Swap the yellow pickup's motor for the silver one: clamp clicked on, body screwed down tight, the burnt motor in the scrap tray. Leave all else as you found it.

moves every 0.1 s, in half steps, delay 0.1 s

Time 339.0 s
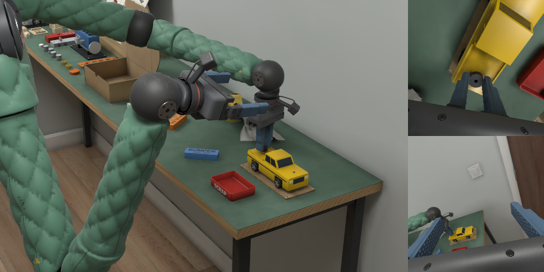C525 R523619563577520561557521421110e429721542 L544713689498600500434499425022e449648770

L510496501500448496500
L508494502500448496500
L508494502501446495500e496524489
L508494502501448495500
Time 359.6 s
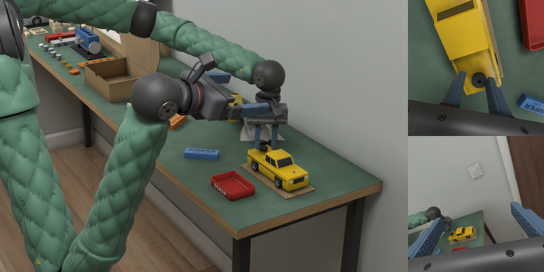C525 R523619563577520561557521421110e429721542 L545713689499600500400499501034e451641772

hold
L499498503500500500478
L499498503500500500500
hold
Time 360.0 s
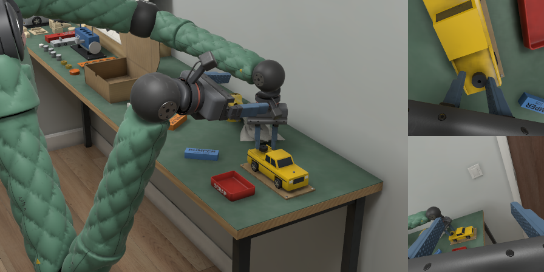C525 R523619563577520561557521421110e429721542 L545713689499600500400499502032e451640772

hold
hold
L508498502
L508498502500488496500
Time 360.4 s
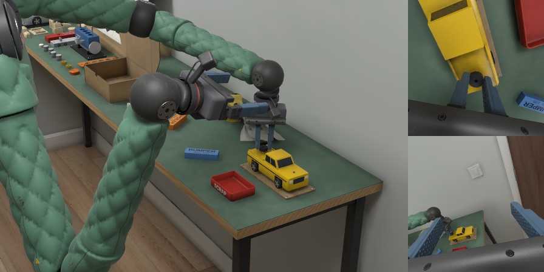C525 R523619563577520561557521421110e429721542 L544713689498600500400498502022e451641772

L508498502500468496500
L508498502500454496500
L508498502500448496500
L508496502500448496500
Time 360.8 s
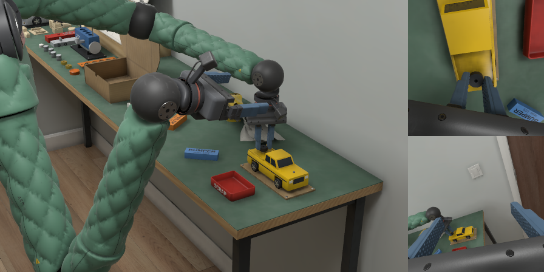C525 R523619563577520561557521421110e429721542 L544713689498600500402498479022e451642772

L508496502501448497500
L508496502502446496500
L508496502501448495500
L508496502500448496500
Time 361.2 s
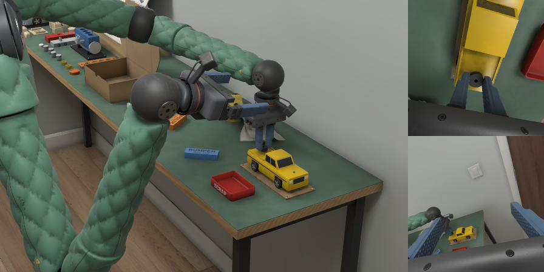C525 R523619563577520561557521421110e429721542 L544713689498600500417498444022e450645771

L508496502500448496500
L508496502501448495500
L508494502501448495500
L508494502501448495500
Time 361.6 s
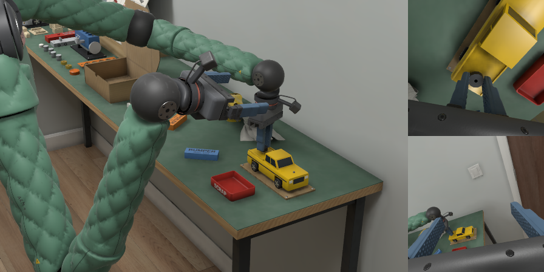C525 R523619563577520561557521421110e429721542 L544713689498600500443499418022e449648770

L508494502501446495500
L508494502501448495500
L508494502501448495500
L508492502500460496500
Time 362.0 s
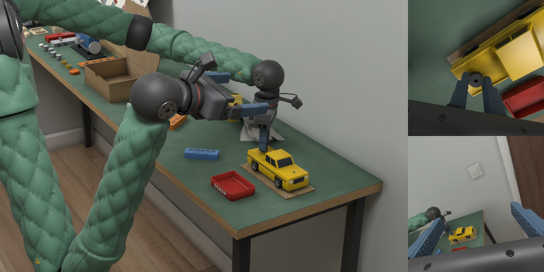C525 R523619563577520561557521421110e429721542 L544713689498600500477500403022e448651770

L508490502500478496500
L508488502
hold
hold
L498496501500500500500
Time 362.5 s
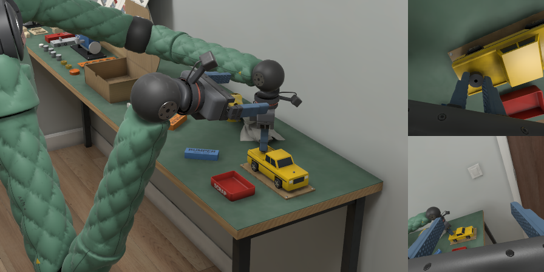C525 R523619563577520561557521421110e429721542 L544713689498600500491500400022e448652769

hold
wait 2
L497496502
hold
hold
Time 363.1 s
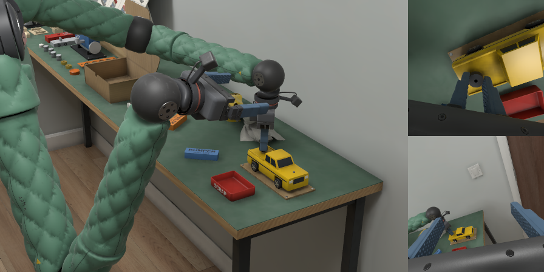C525 R523619563577520561557521421110e429721542 L544713689498600500490500400022e447652769

hold
L503492501501504497511
L507488500500508496500
L508488502500512496500
L508488502500514496500
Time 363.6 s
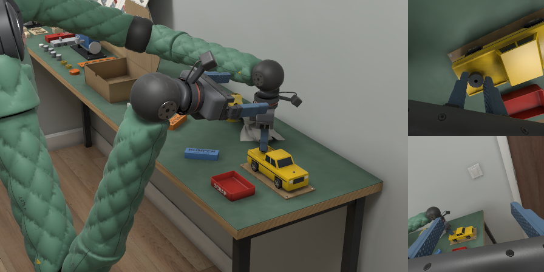C525 R523619563577520561557521421110e429721542 L545712689499600500487500401033e447652770

L500498500499516498500
L496500500500516500500
L496498500500514500500
L497496502500516500500
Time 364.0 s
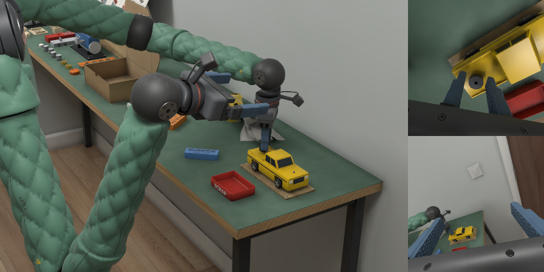C525 R523619563577520561557521421110e429721542 L545712689500600500475500403033e448651770

L497498502500516500500
L498498501500516500500
L498498501500516500500
L498496501500516500500
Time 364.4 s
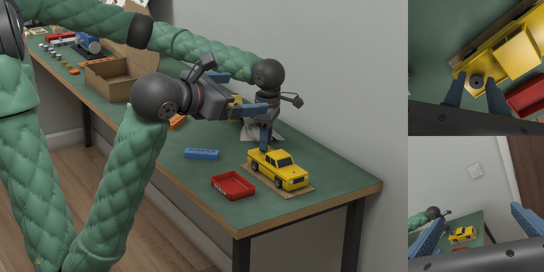C525 R523619563577520561557521421110e429721542 L546712689500600500464500407033e448650770

L498498501500514500500
L498498501499514498500
L496498500499516498500
L497496502500516500500
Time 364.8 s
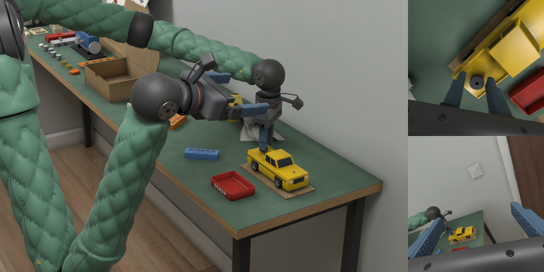C525 R523619563577520561557521421110e429721542 L546712689500600500453500412033e449649770

L498496501500516500500
L497498499500516500500
L496500500500516500500
L497498502500516500500
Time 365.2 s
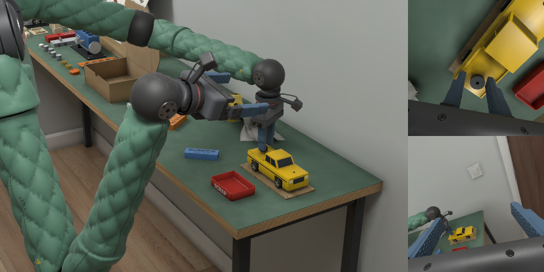C525 R523619563577520561557521421110e429721542 L546712689500600500443500418033e449648771

L497498502500516500500
L498498501500516500500
L498498501500516500500
L498496501500514500500
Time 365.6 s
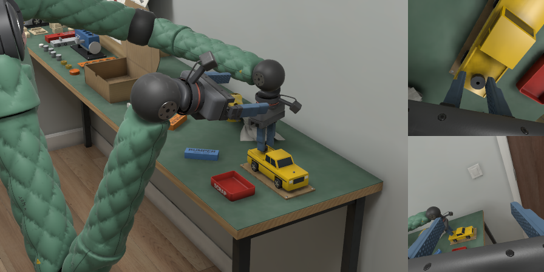C525 R523619563577520561557521421110e429721542 L545712689500600500433500425033e449647771

L498496501500514500500
L498496501499516498500
L498498501499516498500
L497498502500516500500
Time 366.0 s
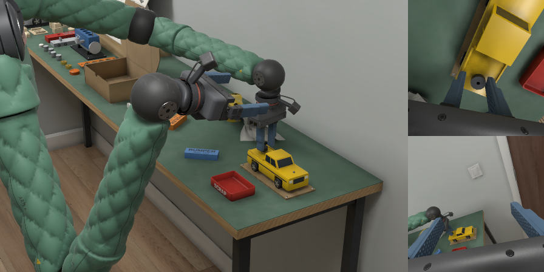C525 R523619563577520561557521421110e429721542 L546712689500600500425500433033e450646771

L497498502500516500500
L497498502500516500500
L497498502500516500500
L498498501500516500500
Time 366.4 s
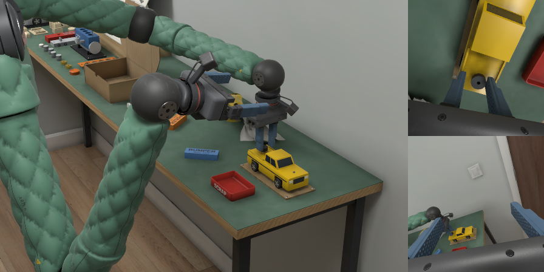C525 R523619563577520561557521421110e429721542 L545712689500600500418500443033e450645771

L498498501500516500500
L498498501500516500500
L498498501502516499500
L498498504502514499500
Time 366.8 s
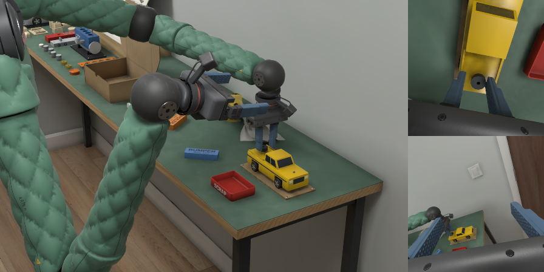C525 R523619563577520561557521421110e429721542 L545713689500600500412500453034e450644772

L498498504500508500500
hold
L498498501
L498498501499500498478
hold
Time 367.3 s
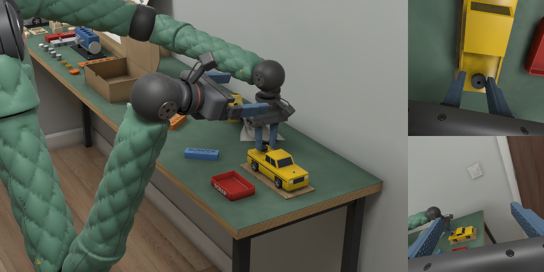C525 R523619563577520561557521421110e429721542 L545713689500600500409500458033e450643772

hold
hold
L507498505501496497500
L507496505501480497500
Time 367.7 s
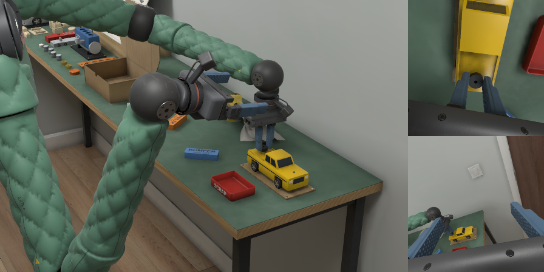C525 R522619563577520561557521421110e429721542 L544713689499600499409499458022e450644772

L507496505501460497500
L507496505501450497500
L507496505501450497500
L507496505501448497500
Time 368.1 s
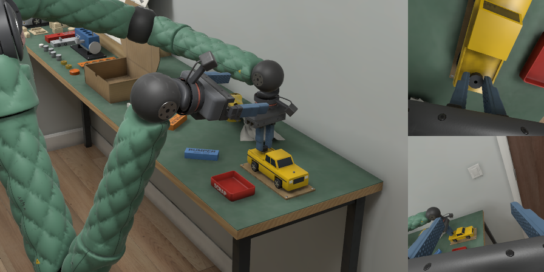C525 R523619563577520561557521421110e429721542 L544713689499600499422499438022e450646771

L506496503501448497500
L506496503501448497500
L506494503501448497500
L506494503501448497500
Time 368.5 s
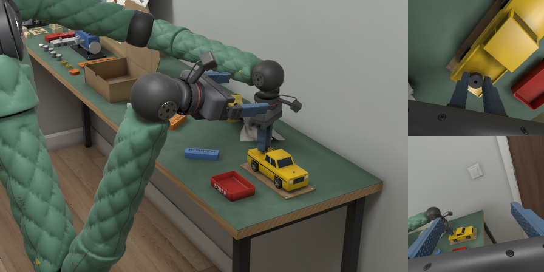C525 R523619563577520561557521421110e429721542 L544713689499600500450499414022e449648770

L506494503502450496500
L506494503502448496500
L506494503500448496500
L505494501500448496500
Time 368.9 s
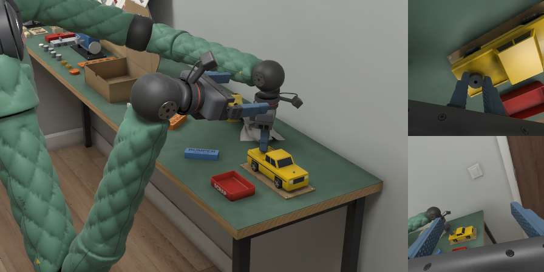C525 R523619563577520561557521421110e429721542 L544713689498600500485500401022e448651769

L505494501501448497500
L505492501500448496500
L505492501500452496500
L505490501501468497500
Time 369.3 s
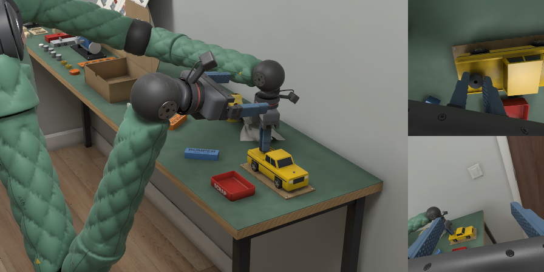C525 R523619563577520561557521421110e429721542 L544713689498600500522500403022e447655768

L505486501
hold
hold
hold
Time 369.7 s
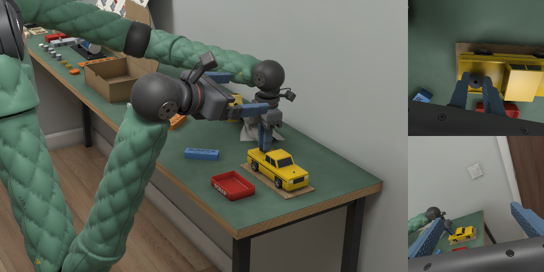C525 R523619563577520561557521421110e429721542 L544713689498600500535501406022e446656768

L497496502500500500500
hold
hold
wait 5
L501492502501504497511
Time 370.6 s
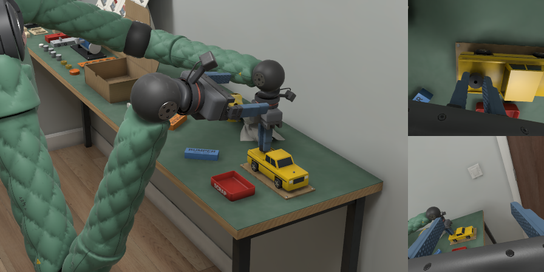C525 R523619563577520561557521421110e429721542 L544713689498600500535501406022e446656768

L504488500500510496500
L504486500501516497500
L501492502502520499500
L498498501500524500500
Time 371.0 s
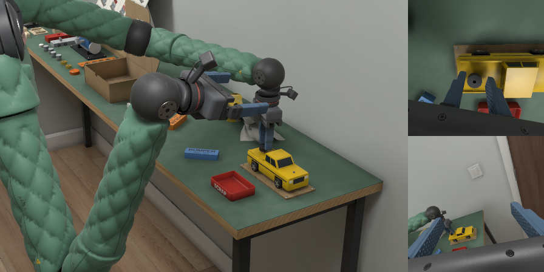C525 R523619563577520561557521421110e429721542 L545711689500600501527501404033e447655768

L497500502500524500500
L497498502500524500500
L498498501499524498500
L498496501499524498500
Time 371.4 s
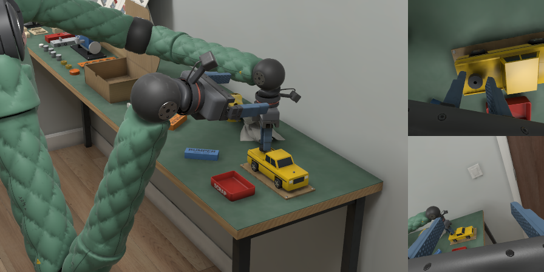C525 R523619563577520561557521421110e429721542 L545712689500600501509501400033e447653769

L496498500500524500500
L497498499500524500500
L498498501500524500500
L497496502500524500500
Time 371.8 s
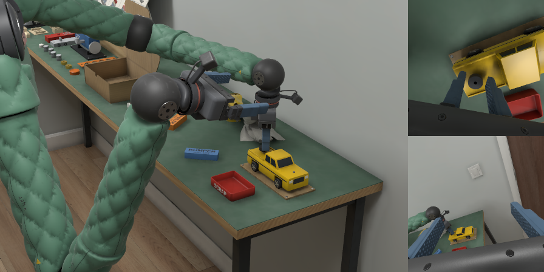C525 R523619563577520561557521421110e429721542 L546712689500600500491500400033e448651770

L497498502500524500500
L498498501500522500500
L498498501500522500500
L497498499500524500500
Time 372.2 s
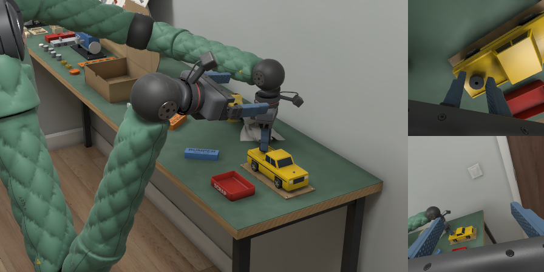C525 R523619563577520561557521421110e429721542 L546712689500600500474501403033e448650770

L497498499500524500500
L498496501500524500500
L497496502500524500500
L497498502500524500500
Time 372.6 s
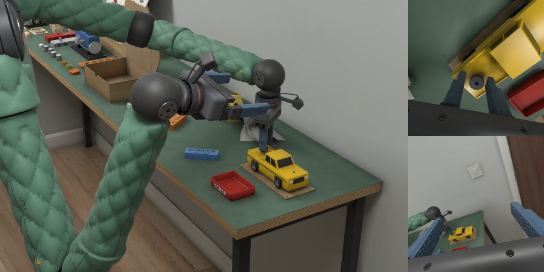C525 R523619563577520561557521421110e429721542 L546712689500600501457501410033e449648770

L497498502500524500500
L498498501500524500500
L497498499498524501500
L497498499498524501500
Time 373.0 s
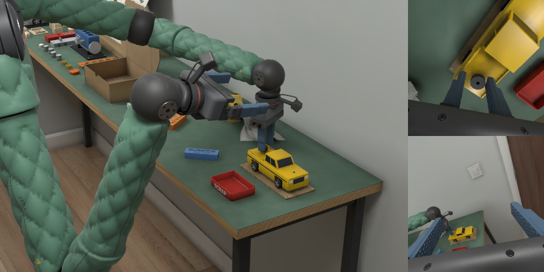C525 R523619563577520561557521421110e429721542 L545712689500600501441500419033e449647771

L498496501499524498500
L498496501499522498500
L497496502500524500500
L497498502500524500500
